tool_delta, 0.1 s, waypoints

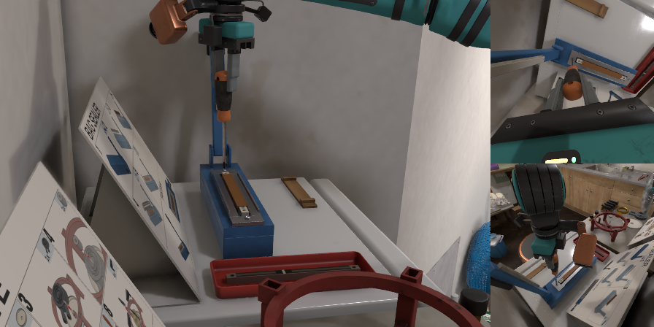R -36 174 1053, -1 100 4, 70 3 -71, 31. Camera 429, 1 31 95, 100 -2 0

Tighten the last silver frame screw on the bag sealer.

R500500506499499463491
